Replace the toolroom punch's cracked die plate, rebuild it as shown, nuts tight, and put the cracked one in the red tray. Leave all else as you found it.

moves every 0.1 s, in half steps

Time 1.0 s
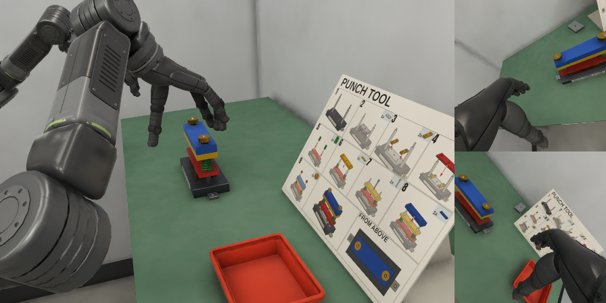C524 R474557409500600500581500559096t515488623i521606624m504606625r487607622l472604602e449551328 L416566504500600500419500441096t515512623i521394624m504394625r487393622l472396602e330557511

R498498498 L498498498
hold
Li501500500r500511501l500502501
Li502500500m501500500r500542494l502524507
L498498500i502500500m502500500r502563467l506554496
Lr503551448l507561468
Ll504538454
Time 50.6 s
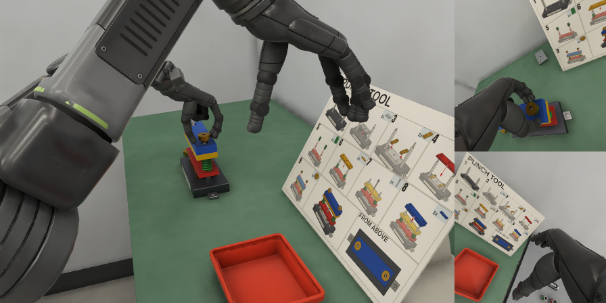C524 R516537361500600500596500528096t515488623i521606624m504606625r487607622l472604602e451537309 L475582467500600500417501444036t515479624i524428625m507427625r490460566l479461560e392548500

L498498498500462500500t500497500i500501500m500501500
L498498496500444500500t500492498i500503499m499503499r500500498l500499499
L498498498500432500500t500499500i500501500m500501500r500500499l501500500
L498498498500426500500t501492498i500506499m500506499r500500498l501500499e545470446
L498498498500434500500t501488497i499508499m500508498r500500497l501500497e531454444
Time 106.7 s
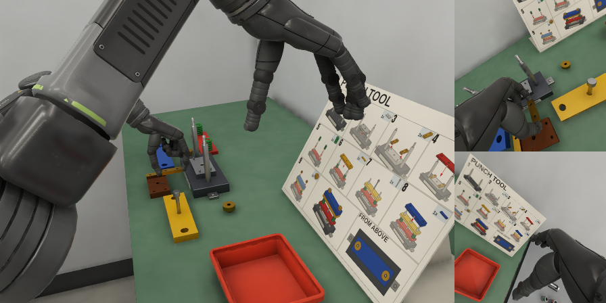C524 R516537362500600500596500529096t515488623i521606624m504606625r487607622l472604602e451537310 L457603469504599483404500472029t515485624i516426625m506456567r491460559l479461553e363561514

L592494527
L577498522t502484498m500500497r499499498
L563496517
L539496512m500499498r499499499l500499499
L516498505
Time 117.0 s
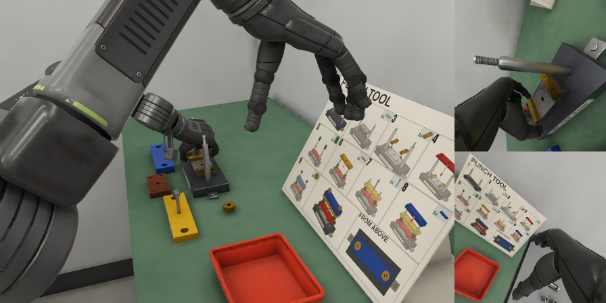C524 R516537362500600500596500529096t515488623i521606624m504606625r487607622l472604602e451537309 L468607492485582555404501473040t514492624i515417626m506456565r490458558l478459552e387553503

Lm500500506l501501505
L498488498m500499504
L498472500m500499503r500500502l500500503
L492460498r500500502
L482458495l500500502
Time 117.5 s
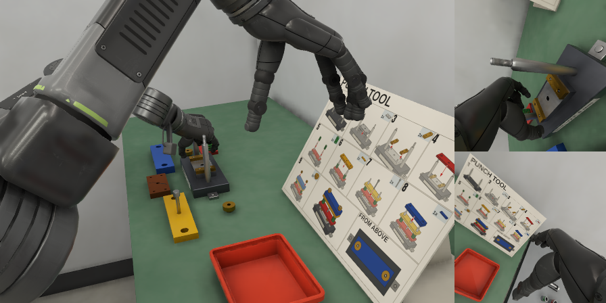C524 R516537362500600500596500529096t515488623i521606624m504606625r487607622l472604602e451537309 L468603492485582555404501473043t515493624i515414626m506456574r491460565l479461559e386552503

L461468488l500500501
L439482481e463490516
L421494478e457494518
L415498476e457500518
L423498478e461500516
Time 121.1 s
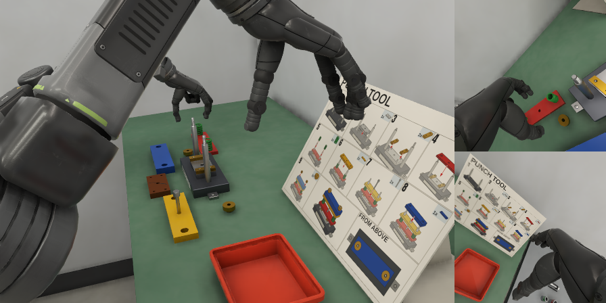C524 R516537362500600500596500529096t515488623i521606624m504606625r487607622l472604602e451537310 L462589527496599513404499473066t515494625i523413626m506412625r490460566l479461559e364557513

L530566573480498491500
L523578555484500493500
L512570529
L505552510498500498500
L500526500500500498500
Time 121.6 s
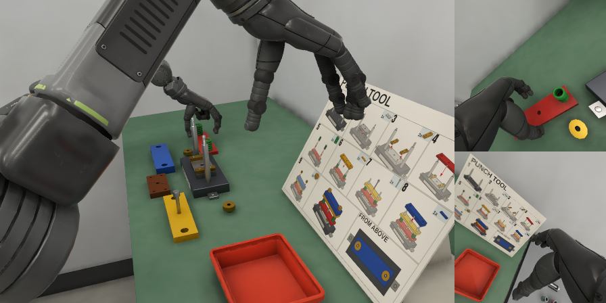C524 R516537362500600500596500529096t515488623i521606624m504606625r487607622l472604602e451537309 L467607539500600500404500472066t515494625i523413626m506412625r490460566l479461559e368565513

hold
hold
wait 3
L500496496
L500496494
hold
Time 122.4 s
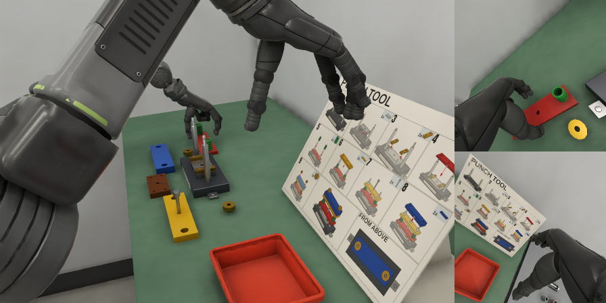C524 R516537362500600500596500529096t515488623i521606624m504606625r487607622l472604602e451537310 L467608539501600500404501472066t515494625i523413626m506412625r490460566l479461559e368566513

hold
hold
L498512498
L498526500
L498534498e506506502
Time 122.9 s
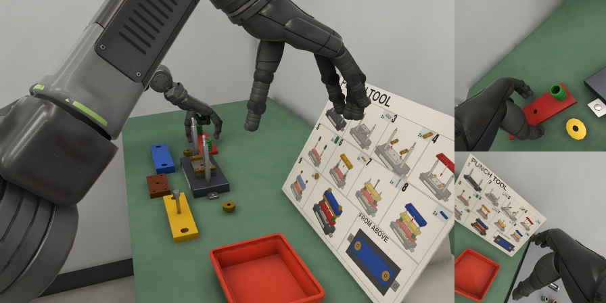C524 R516537362500600500596500529096t515488623i521606624m504606625r487607622l472604602e451537310 L467612539500600500404501472066t515494625i523413626m506412625r490460566l479461559e368567514

L500530498500502500500
L498516498
L498502498500500500500
hold
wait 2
Lt500496500i500505500m500506500
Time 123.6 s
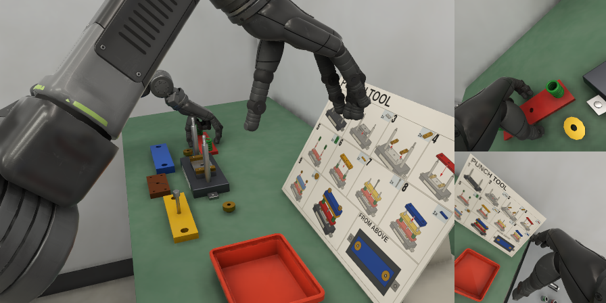C524 R516537362500600500596500529096t515488623i521606624m504606625r487607622l472604602e451537310 L467615539500600500404500473067t515494625i523413626m506412625r490460566l479461559e368567514

Lt500490500i500510500m500511500
Lt500490500i500511500m500512500
Lt500490500i500512500m500512500
Lt500490500i500501500m500503500
Lt500500499i500501500
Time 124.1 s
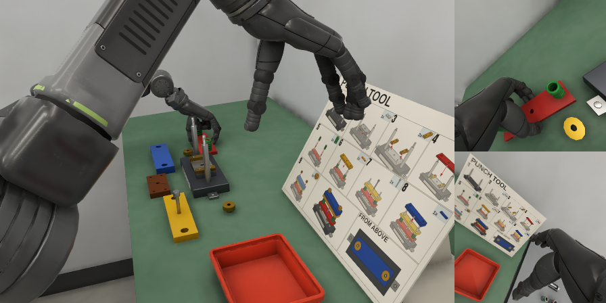C524 R516537362500600500596500529096t515488623i521606624m504606625r487607622l472604602e451537310 L467615539500600500404500473047t515486625i524423626m506424626r490460566l479461559e368567514

Lt501482497i499508498m500507498r500500498l500500499
Lt503465490i498519495m499517494r500500497l501500497
Lt504453482i498525493m499523491
Lr500500497l501499497
L500488498t505452481i498526493m500525491r500500497l501500497
L500470498r500500497l500500498
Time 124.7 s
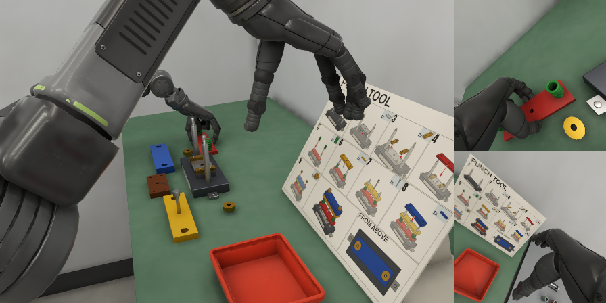C524 R516537362500600500596500529096t515488623i521606624m504606625r487607622l472604602e451537310 L467615539500600500404500473043t515483624i524425625m506425625r490460562l479460555e368567514

L500442496m499525491r500500497l500500498
L498418496
L498402496t505453481m498524491r500499497l500499498
L500398496t504454482i497525493l500499498e517462489
L500398496t504455483i497524493m499523491e521460485
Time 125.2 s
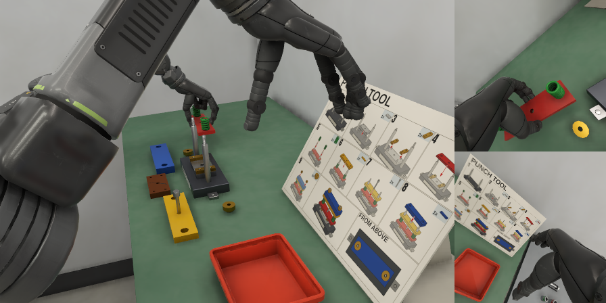C524 R516537362500600500596500529096t515488623i521606624m504606625r487607622l472604602e451537309 L467596539500600500404500473043t515484624i524425625m507425625r491459558l479460552e369561512

L500400496m498523492r499499499l500499499e525462485
L499406486t505456484l500499499e519462483
L500412468r499499499
L501428444i498524494m500522492r500499499
L504450416
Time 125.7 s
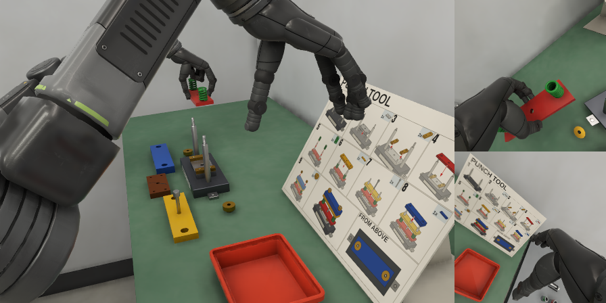C524 R516537362500600500596500529096t515488623i521606624m504606625r487607622l472604602e451537309 L468574533500600500404500473043t516484625i523425625m506425625r490458556l478459551e373552509

L503472400
L504482388t503457485r500499499e496486496
L504486384e502484494
L506486382t503459486i497522494m499521493e509480489
L506488384e517476485
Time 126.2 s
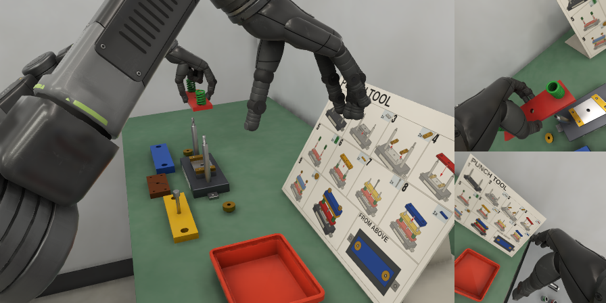C524 R516537362500600500596500529096t515488623i521606624m504606625r487607622l472604602e451537309 L469570508500600500404500473043t516484625i524425626m507425625r490457556l478459551e372548508

L504490388t503460487m499520493
L503500404498498500500
L502516426
L501530452
L501534476
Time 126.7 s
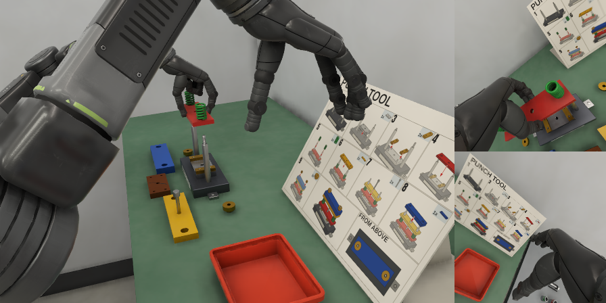C524 R516537362500600500596500529096t515488623i521606624m504606625r487607622l472604602e451537310 L471573483500600500404500472043t516484625i523425626m507425625r490457556l478459551e376545506

L497526490
hold
L498498498
hold
hold
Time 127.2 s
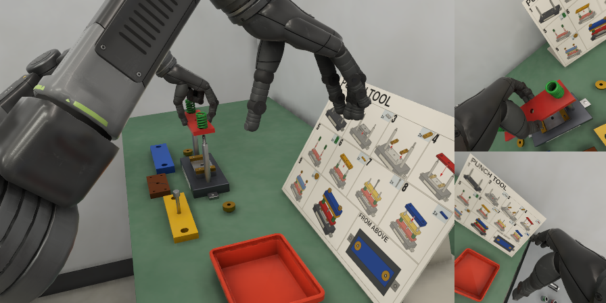C524 R516537362500600500596500529096t515488623i521606624m504606625r487607622l472604602e451537309 L471577482500600500404500472043t516484625i523425626m507425625r490457556l478459551e376547506

L500508500502500500500
L500522502
L500530500
L498528498500502500500e498504502
L498522498e496502502
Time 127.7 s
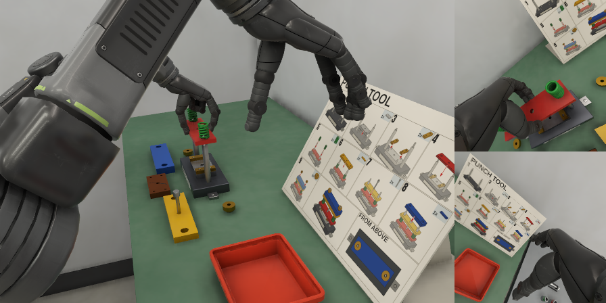C524 R516537362500600500596500529096t515488623i521606624m504606625r487607622l472604602e451537310 L471583483500600500404500472043t516484625i523425626m507425625r490457556l478459551e376549507

L498512500e498504502
L498506498
hold
hold
hold
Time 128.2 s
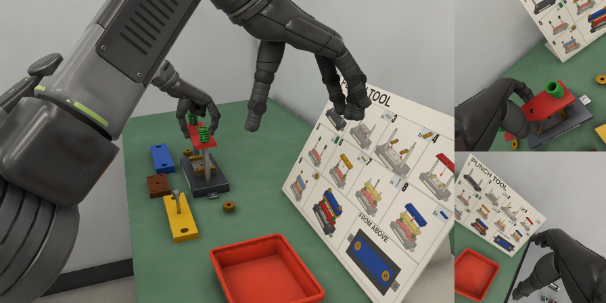C524 R516537362500600500596500529096t515488623i521606624m504606625r487607622l472604602e451537310 L471585483500600500404500473043t516484625i523425626m507425625r490457556l478459551e375549507

L498504498502500502500
L498518498504500502500
L498534496
L498542498
L498548498
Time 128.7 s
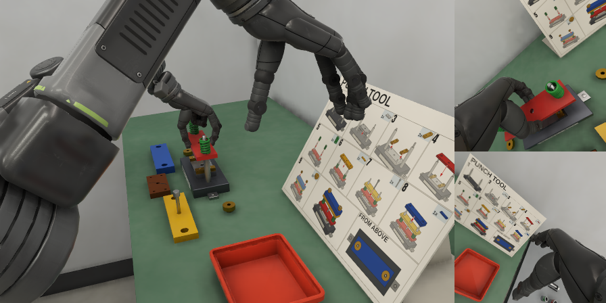C524 R516537362500600500596500529096t515488623i521606624m504606625r487607622l472604602e451537310 L471594483499600502404500473043t516484625i523425626m507425625r490457556l478459551e376552508

L498546498
L496538498
L498526498
L498518498
L498514498i499521494m498521492
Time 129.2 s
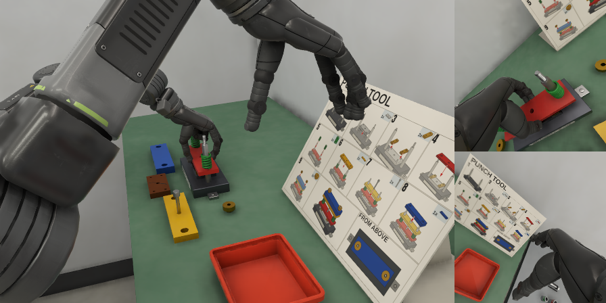C524 R516537362500600500596500529096t515488623i521606624m504606625r487607622l472604602e451537310 L471603483499600502404500473043t516484625i523425626m507425625r490457556l478459551e376556509

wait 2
Lt503459486m500521492
hold
Lt503458485i498522494
L498496498t501477496i499511498m499511497
Lt500501500i499500500m499500500
Li500499500m499499500
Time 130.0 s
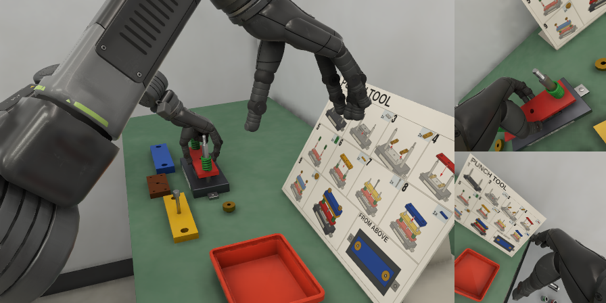C524 R516537362500600500596500529096t515488623i521606624m504606625r487607622l472604602e451537310 L471603483499600502404500472046t516486625i524424626m506424626r490457556l478459551e376556509

L498496498t500501500i500498500m500498500
Lt500501500i500498500m500498500
Lt500502500i500498500m500498500
L498486498t500507499i500493500m500493500r500501504l500500502
L498466498t500509500i500488500m500488500r500501503l500501503e502480494
L488454495t500507500i500491500m500491500r500502507l501502506
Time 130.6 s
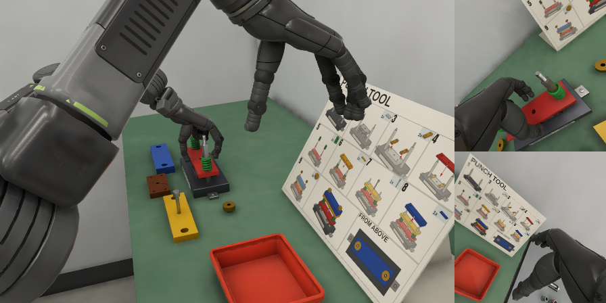C524 R516537362500600500596500529096t515488623i521606624m504606625r487607622l472604602e451537310 L471602483499600502404500473057t516491624i524418626m506418626r490458558l478459552e376555509

L467460490t500502500i500496500m500496500r500501504
L441476483l500500503
L417486476r500500502l500500502
L408496467r500500502l500500502
L422500458r500500502
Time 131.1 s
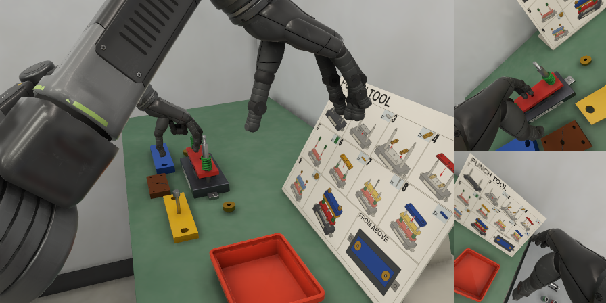C524 R516537362500600500596500529096t515488623i521606624m504606625r487607622l472604602e451537309 L455595478500600502404501473067t515494624i524412626m506412626r490459564l478460558e365555512

L455502440r500500502e498486496
L492504420498500502500l500500501
L519504401
L532504394
L534504394498500500500e592466451
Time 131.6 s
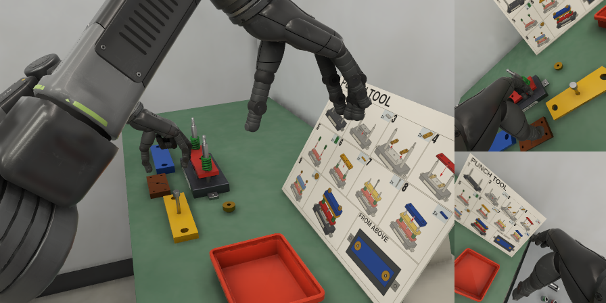C524 R516537362500600500596500529096t515488623i521606624m504606625r487607622l472604602e451537310 L453596460499600501404500473067t515494624i524412626m506412626r490459566l478461559e375549507

L533504396498498498500e591470443
L527502410e575476448
L522500429498500498500e558484457
L512502457e535492472
L503500484
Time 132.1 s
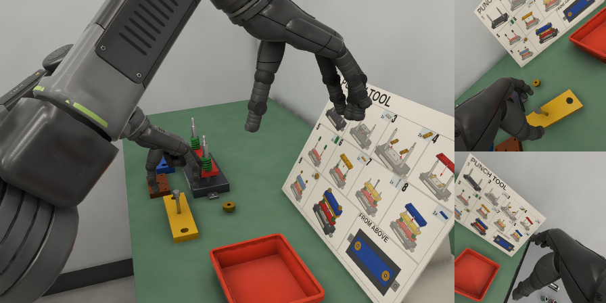C524 R516537362500600500596500529096t515488623i521606624m504606625r487607622l472604602e451537309 L461597437500600500404500472067t515494624i524412626m506412626r490459566l478461560e393543496

hold
hold
L498498500
L498502500
L498518500
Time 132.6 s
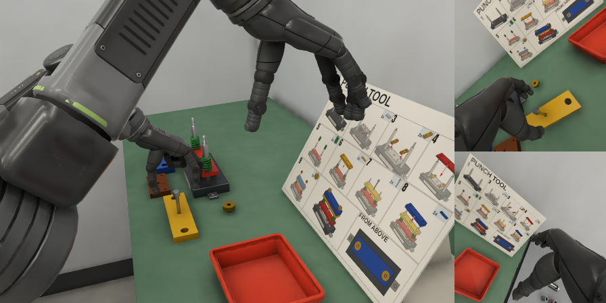C524 R516537362500600500596500529096t515488623i521606624m504606625r487607622l472604602e451537309 L461598436500600500404500472067t515494624i524412626m506412626r490459566l478461560e393543495

L496538500
L498556500
L498566500
L498560500e514528501
L496544500e508518502
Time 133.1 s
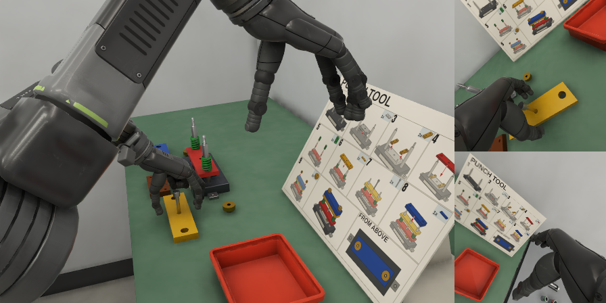C524 R516537362500600500596500529096t515488623i521606624m504606625r487607622l472604602e451537309 L461612436500600500404500472067t515494624i524412626m506412626r490459566l478461560e396550496

L496522498e504508502
L498508500
hold
L498498500
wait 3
L498498502
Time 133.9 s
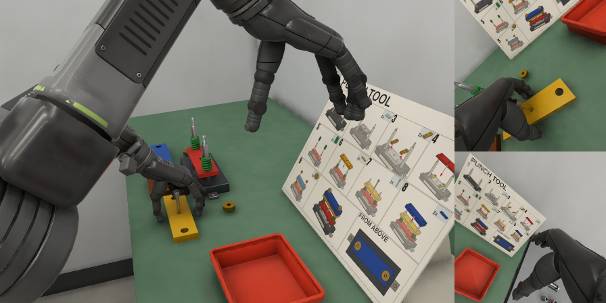C524 R516537362500600500596500529096t515488623i521606624m504606625r487607622l472604602e451537310 L461615436500600500404500472067t515494624i524412626m506412626r490459566l478461560e396551496

hold
hold
hold
Lt500494500i499505500m501506500
Lt500488500i499510500m501511500
Lt500488500i500511500m500512500
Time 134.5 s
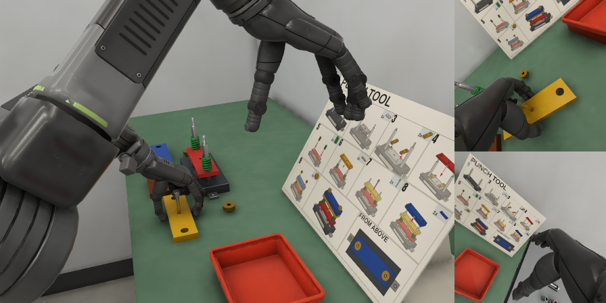C524 R516537362500600500596500529096t515488623i521606624m504606625r487607622l472604602e451537310 L461615436500600500404500472057t516489624i524417626m507417626r490459566l478461560e396551496

Lt499489500i500511500m500513500
Lt500502500i500505500m500506500
Lt500493499i500504499m500505498
Lt502473494i499512497m499512495r500500498l501500498
Lt504455485i498520495m499519492r500500497
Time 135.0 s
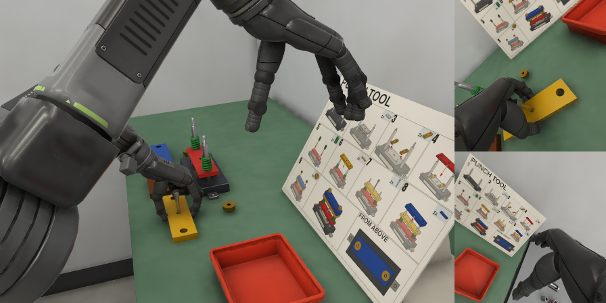C524 R516537362500600500596500529096t515488623i521606624m504606625r487607622l472604602e451537310 L461615436500600500404500472044t515484624i524425625m506425625r490459565l479461559e396551496

L496486500t505452481i498522494m499522491l501500497
L498464500t505451480i498525493m499525491r500500497
L498438500r500500497l501500498
L498416500i497525493l500500498
L500404506r500500497l500500498e478458497
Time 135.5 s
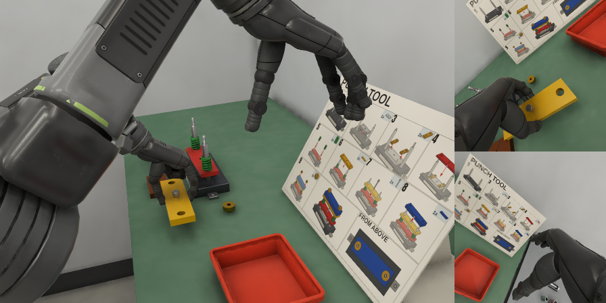C524 R516537362500600500596500529096t515488623i521606624m504606625r487607622l472604602e451537309 L461602436500600500404500472043t515483624i524425625m506425625r490460560l479460555e394547496

L503398518e472458499
L506404538r500499497l500499498e464472510
L511416561e461490520
L516430581t505453481l500499498e459498524
L517438591r499499498l500499498e461504524
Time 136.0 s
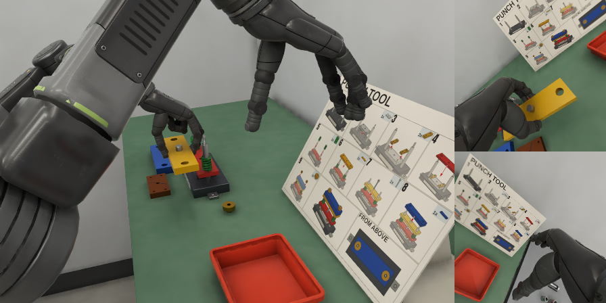C524 R516537362500600500596500529096t515488623i521606624m504606625r487607622l472604602e451537310 L463583448500600500404500472043t515483624i523425625m506425625r490459557l479459553e385541499

L517444595e463508524
L517448595e473508517
L519448593t504454482i498524494m500524491r500499499e481504511
L519454591e486506509
L516470581e490510509
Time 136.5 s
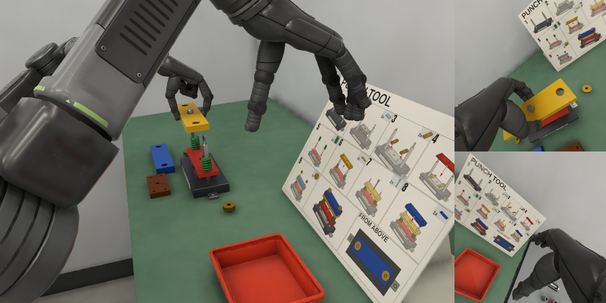C524 R516537362500600500596500529096t515488623i521606624m504606625r487607622l472604602e451537309 L469569475500600500404500472043t515483624i524425625m507425625r490457556l478459551e378543504

L512500567e491514511
L506526544t504455483m499523492
L503540522
L500532506t504456484i498523494
L498516498
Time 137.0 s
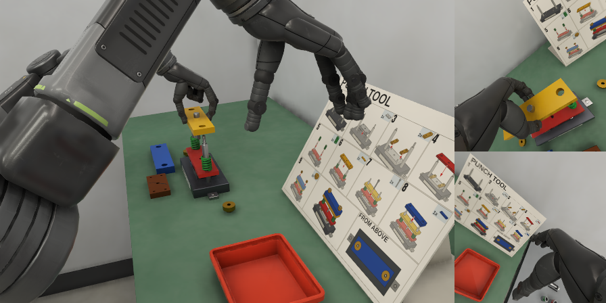C524 R516537362500600500596500529096t515488623i521606624m504606625r487607622l472604602e451537309 L471577484500600500404500472043t515483624i524425625m507425626r490457555l478459551e376547506

Lt504457484
Li498522494m499522492
hold
hold
L500498500502500502500
L500502500502500504500
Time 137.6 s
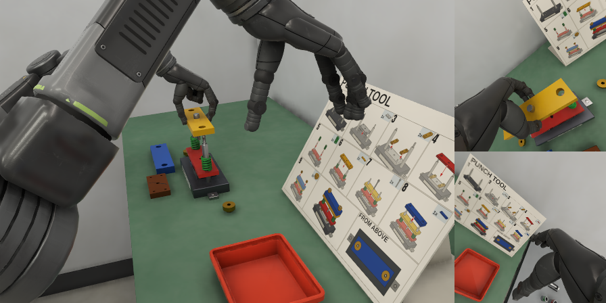C524 R516537362500600500596500529096t515488623i521606624m504606625r487607622l472604602e451537309 L470577484500600500404500472043t515483624i524425625m507425626r490457555l478459551e376547507

L500512498
L498522498500500502500
L498524498
L498522498
L498516498
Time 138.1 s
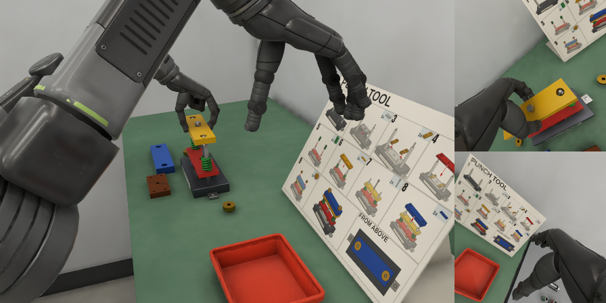C524 R516537362500600500596500529096t515488623i521606624m504606625r487607622l472604602e451537309 L471582484498600501404498472043t515483624i524425625m507425626r490457555l478459551e376550507

L498512498
L498504498
hold
hold
hold
L498508498502500500500
